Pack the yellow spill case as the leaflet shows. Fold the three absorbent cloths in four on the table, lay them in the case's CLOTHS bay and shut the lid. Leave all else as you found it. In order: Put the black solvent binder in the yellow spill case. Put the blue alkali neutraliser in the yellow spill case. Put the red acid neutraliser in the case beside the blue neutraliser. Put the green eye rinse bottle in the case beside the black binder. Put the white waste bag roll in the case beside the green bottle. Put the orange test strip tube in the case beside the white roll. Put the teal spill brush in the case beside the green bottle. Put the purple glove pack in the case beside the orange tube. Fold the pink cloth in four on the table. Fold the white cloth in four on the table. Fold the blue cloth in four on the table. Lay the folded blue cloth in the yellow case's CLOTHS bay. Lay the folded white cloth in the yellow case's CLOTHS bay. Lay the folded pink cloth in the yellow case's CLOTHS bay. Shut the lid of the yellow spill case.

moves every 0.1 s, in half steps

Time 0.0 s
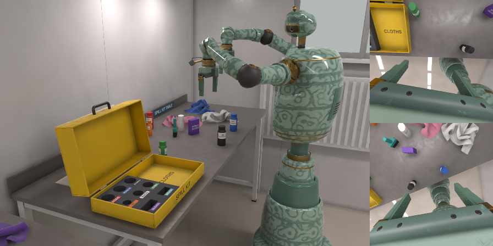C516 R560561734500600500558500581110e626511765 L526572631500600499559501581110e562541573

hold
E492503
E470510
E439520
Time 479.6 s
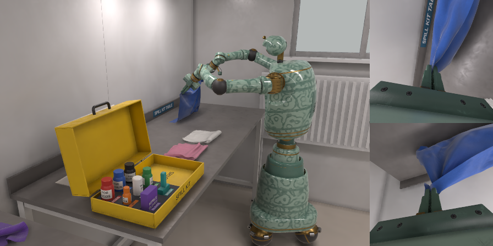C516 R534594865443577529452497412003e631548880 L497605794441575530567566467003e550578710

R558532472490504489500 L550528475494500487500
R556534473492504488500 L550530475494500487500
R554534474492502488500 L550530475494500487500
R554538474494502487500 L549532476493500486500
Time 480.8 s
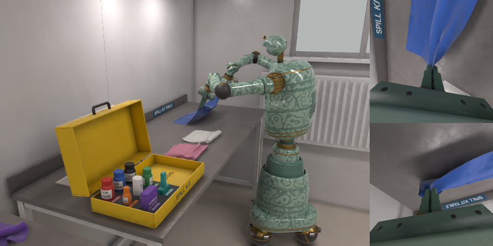C516 R568620849466592517449497414003e638554888 L528627779464591519582541460003e552582696

R550540475494500487500 L547534477492500488500
R552540475494500487500 L549536476494500487500
R552540475494500487500 L547534477494500487500
R552542475494500487500e500514504 L547534477494500487500
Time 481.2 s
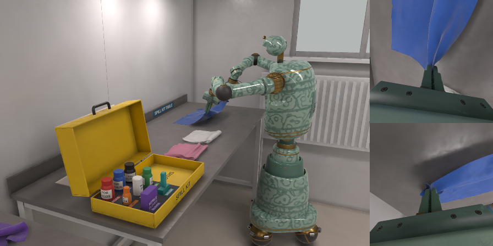C516 R579629843474596513449498414003e639558890 L538634774472595514585532458003e553584693

R552540475494502487500 L547534477494500487500e504502489
R551538473494500487500 L549532476494500487500
R552536475494500487500 L549528476494500487500
R554536474494500487500 L549528476494500487500
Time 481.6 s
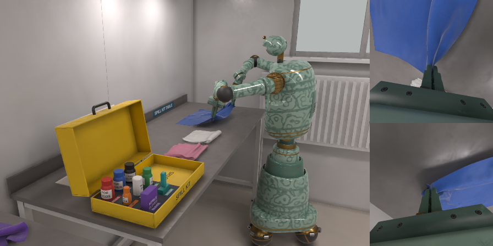C516 R591638838483598509448499415003e638562890 L548642769480597510588522457003e554585691

R556532473495500489500 L549526476494500487500
R558530472495500489500 L550522475494500487500
R558528472495500489500 L552520475495500489500
R558528472494500487500 L552520475495500489500
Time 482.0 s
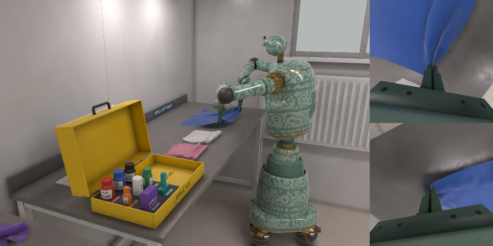C516 R603645832491600505448500414003e637567891 L559647763488599506589513457003e555586688

R558528472494500487500 L550520475494500487500
R558528472495500489500 L549520476494500487500
R550524475494502492500 L545518478495500489500
R543520479494502492500 L540514481496500491500
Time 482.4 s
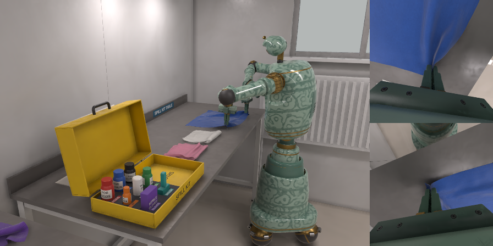C516 R615650826499600501448500415003e636573891 L569651758497600502590504456003e557588686

R532514484496500493500e494510496 L530510488
R523510489497500495500 L520508490497500495500
L511504495
R504500498
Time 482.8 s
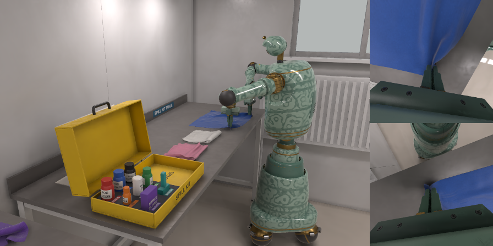C516 R620653823503600499448500415003e636575890 L574653756500600500590500456003e557589686

R502500499
hold
hold
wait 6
R500502500501498502500 L502502499
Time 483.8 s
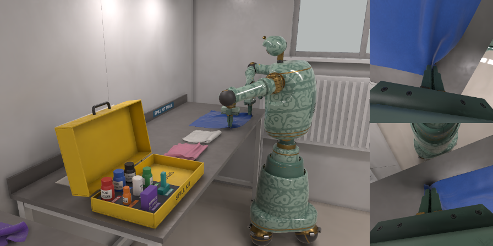C516 R620653823503600499448500415003e636575890 L574653756500600500590500456003e557589686

R500506500 L503506496498498501500
R502510499501496502500 L503510496498494501500
R503514501502496504500 L505512496500492500500
R503514501502496504500 L505514496500492500500
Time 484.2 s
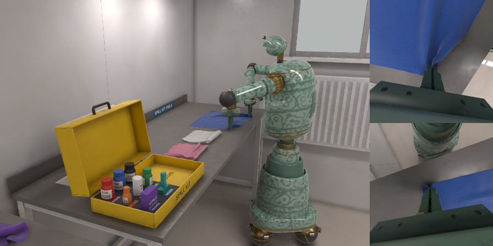C516 R620656823501600500451500413003e635576890 L574655755500600500592500460003e557590686

R503512501501496502500 L503512496500494500500
R503510501501496502500 L501510497500494500500
R502508499 L501508497
hold
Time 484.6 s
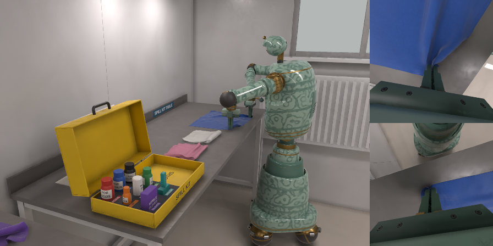C516 R621658823500600500453500412003e635578890 L574657755500600500593500463003e558591685

R500500500
hold
hold
R502500504500498500510 L505504496498500501510
R504500507500498500513 L508504494498500501514
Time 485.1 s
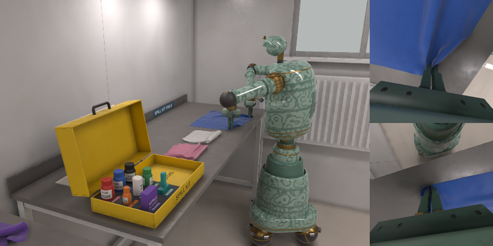C516 R621658824500600500453500412016e635578890 L575657755500600500593500463017e558591685

R504498507 L510504493
R505498506500500500508 L508500494500500500508
R505500506 L506500495
R504500507500500500508 L506500495500500500508
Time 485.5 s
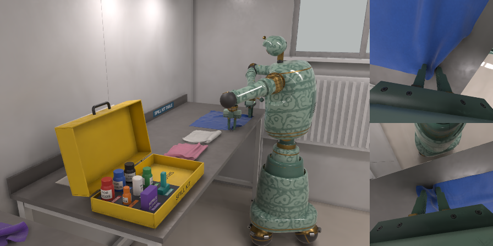C516 R622658825500600500453500412032e637577891 L577658754500600500593500463033e558592685

R504498507 L508498494
R506498508501500502509 L508498494500500500508
R506500508 L506498495
R504500507500500500508 L509500496500500500508
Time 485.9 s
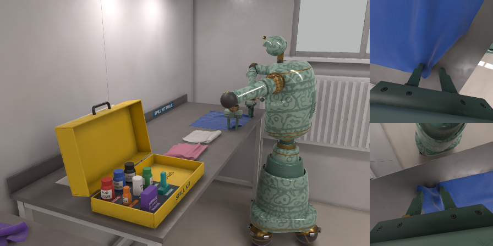C516 R622658827499600500453500412049e639577892 L578657752500600500593500463049e558592684

R504500507 L509500496
R504500509500502500508 L508500494500500500508
R504500509 L508500494
R505498506500500500508 L508500494500500500508
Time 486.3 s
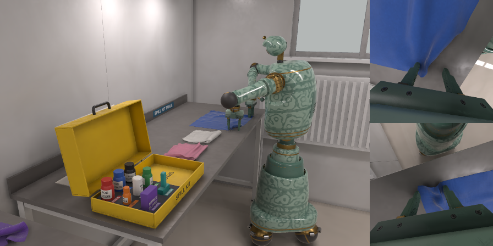C516 R623658829500600500453500412065e641577894 L580657751500600500593500463065e559592683

R505498506 L506498495
R504500507 L506498495
R503500505
hold
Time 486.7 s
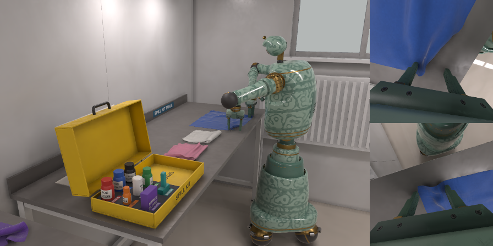C516 R624658830500600500453500412065e643577895 L581657750500600500593500463065e559592682

hold
L502500499
R498494501500498500500 L501496502
R492482502500496500500 L499484503499496498500
R484470503500494500503 L498470505498494496503
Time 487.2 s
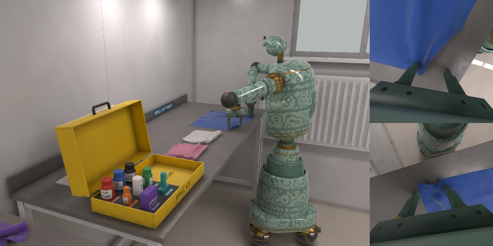C516 R623655830500600500455500411065e643575895 L580655751501600499594499465066e559591682

R477456507500490500500 L499456507498492496500
R472448511500486500500 L498450510498490496500
R469450513502484499500e503454496 L498450510497490495500
R464456513502482499500e499456494 L498456510497488495500
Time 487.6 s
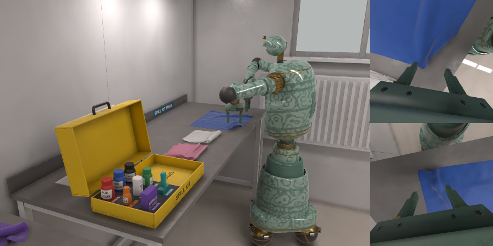C516 R616645833500600501464501407068e644567895 L580645753504600498596496472068e557585684

R462462514500476500500 L496464511499488498500
R461470517500470500503 L499470512501486502503
R463476520503470501500 L501476511501486502500
R461478521503470501500 L498480510501486502500
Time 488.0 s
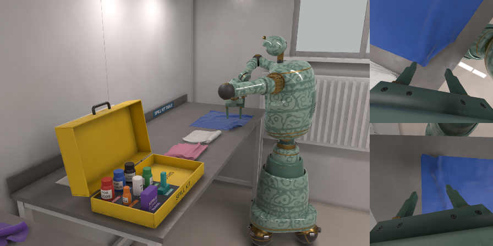C516 R608639837500600501485501401071e645561894 L579639755504600498598496482071e555580687

R460480519501468502500 L498480510501486502500
R460480519501468502500 L499480512501486502500
R459480520503470501500 L501480511500486500500
R460480519503470501500 L500480509500486500500
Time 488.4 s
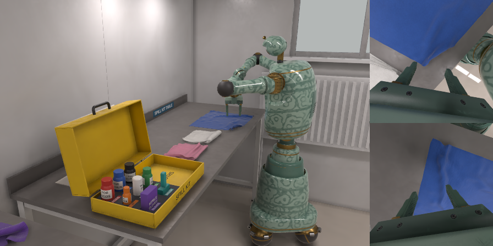C516 R599635841499600502509502400071e644557893 L579635757503600499600497493071e554576689

R460480519501470502500 L500480509501486502500
R460480519502470504500 L498480510499488503500
R460480519502468504500 L499480512499486503500
R460480519503470501500 L498480510501486502500
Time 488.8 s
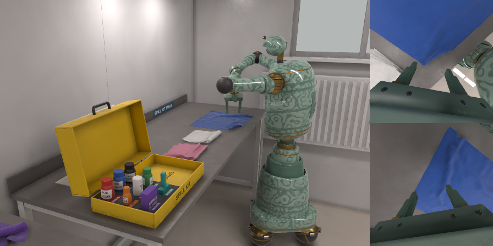C516 R590631846497600502532503405071e643554891 L579631760501600499600499503071e553572692

R460478519503470501500 L500480509501486502500
R462480518501470502500 L500480509501488502500
R468484516501474502500 L500482509501488502500
R473486513501480502500 L501486506500490500500
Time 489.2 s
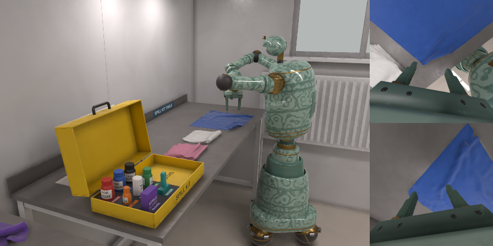C516 R582627849496600502550504414071e641552889 L578627762500600499599500513071e553569694

R480488510501486502500 L500490504500494500500
R487492506501490502500 L500492504500496500500
L501496502
hold
hold
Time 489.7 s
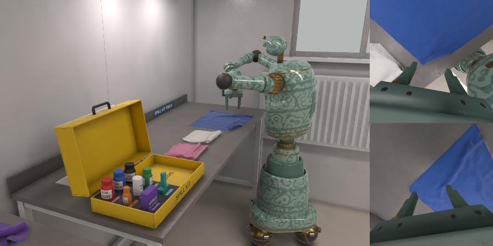C516 R580626851495600502555505417071e640552889 L578626762500600499599500515071e553567695

hold
R495500498502492499500 L504502503500496500500
R488504493502484499500 L506506508500492500500
R481508489502476499500 L509510514500490500500
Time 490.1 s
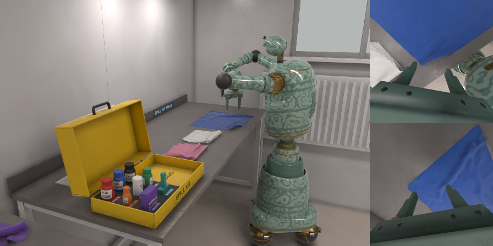C516 R578626850495600503562505422071e638552887 L579627763500600499598500519071e553567696

R476510487503470501500 L512510516499486498500
R473510486503466501500 L515512517499484498500
R472510485504464500500 L516514519499484498500
R472510485504464500500 L516514519499484498500
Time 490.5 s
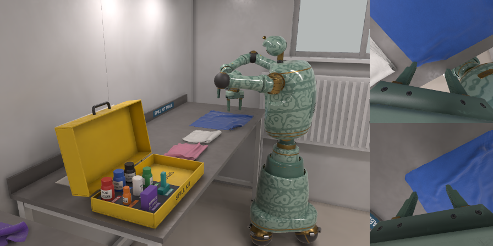C516 R572629847495600504580507440071e633553884 L582630767502600498595499530071e551567702

R472512485503464501500 L516514519499484498500
R472512485503464501500 L514512520499484498500
R471510485503464501500 L514512520499482498500
R472510485503466501500 L516514519499482498500
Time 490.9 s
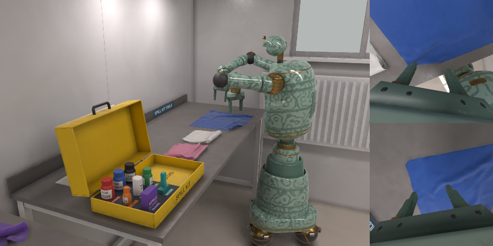C516 R565631844494600504593507464071e627554879 L585633772503600497590498543071e550568708

R472510485503466501500 L516514519499484498500
R472510485503464501500 L514512520499484498500
R472510485504464500503 L514512520500484500503
R472512485504464500500 L516512519500484500500
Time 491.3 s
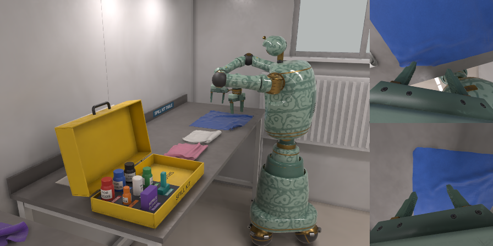C516 R559634840493600505599508491074e622556874 L588636776504600497584498553074e549568715

R471512485503464501500 L516514519499484498500e500512527
R471510485503466501500 L514514520499484498500e500514527
R472510483503464501500 L516514519499484498500
R472512485503464501500 L515514517499482498500
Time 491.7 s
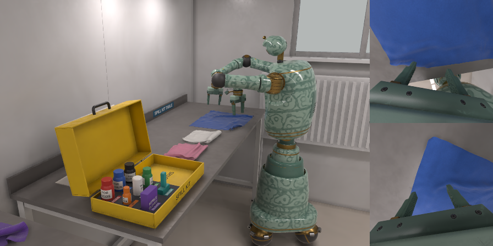C516 R553637837492600505598507518074e617559869 L591639780506600496577497564074e549570721

R472510485504466503500 L516512519499482498500
R476512483505466502500 L515512517499484498500
R478514482504464500500 L514512515497484499500
R477514480504464500500 L513512514497484499500
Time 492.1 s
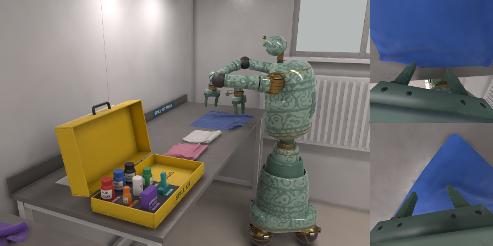C516 R547640833490599505590507544074e613562864 L594642784508600495568498573074e550571727

R477516480505466502500 L513512514499484498500
R477516480505464502500 L515512513499484498500
R478516482504464500500 L515512513497484499500
R480516481504466500500 L515512513497484499500
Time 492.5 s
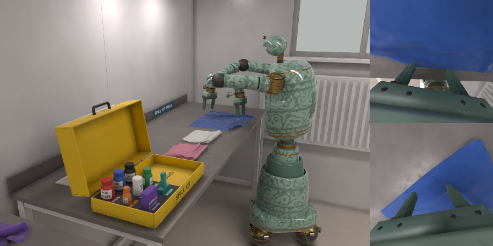C516 R542643829489599506575505566074e610565858 L597645787509599494559499581074e551572732

R480516481507466501500 L515512513497484499500
R477516480507464501500 L515512513499484498500
R477516480505464502500 L514512511499486498500
R480520481505464502500 L514514511497484499500
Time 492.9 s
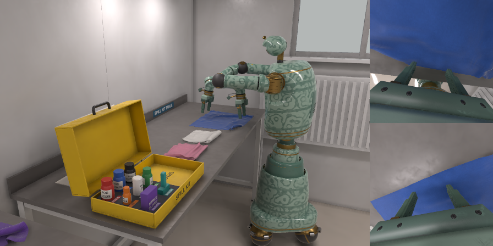C516 R537647825486599507554502584074e607569851 L600648789511599494549500587074e551574737

R481522485504468500500 L514518511497484499500
R486528489503480501500 L512528507
R489532496501492502500 L507534501e503534505
R493532499 L506530499
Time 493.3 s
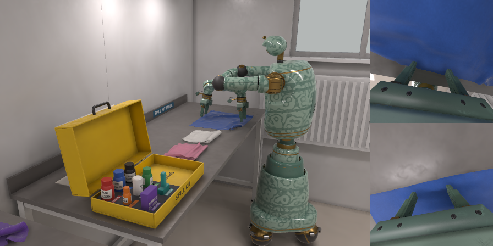C516 R534654823486599507543500590074e605575847 L602654790512599494544500590074e552578740

R496524502 L504524498
R501512502
L502502499
hold
L502500499
